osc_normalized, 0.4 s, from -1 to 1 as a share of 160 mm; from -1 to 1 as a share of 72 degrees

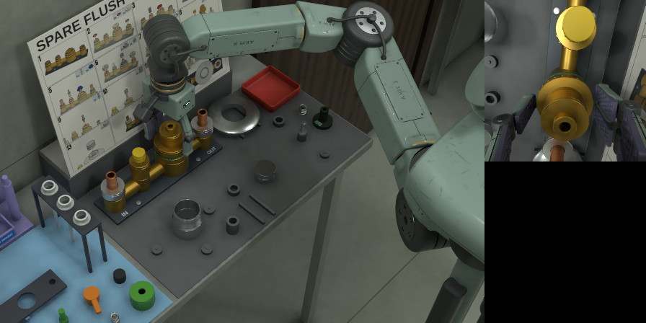R 719 157 88, 0 0 -100, 99 15 0, 71. Camera -95 815 1246, 45 -47 -76, -70 -72 4

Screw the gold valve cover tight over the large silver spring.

[-0.001, -0.001, -0.001, 0.001, 0.000, 0.693, -0.19]
